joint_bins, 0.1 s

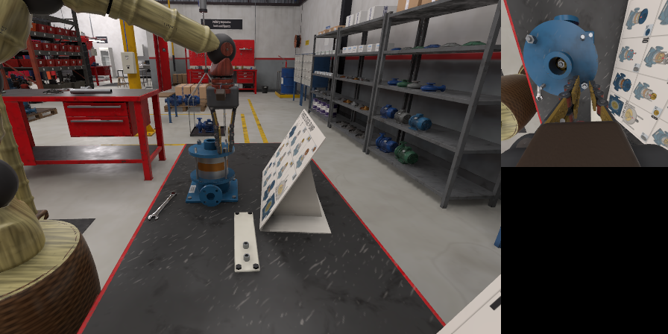R joints -23 8 21 82 0 68 -65, 573 227 184, 1 1 -100, 100 -5 1, 20. Torso joints 48. Camera 552 -614 435, 11 93 -36, 99 -12 1

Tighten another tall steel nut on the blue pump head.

128 128 128 128 128 128 128 39 128
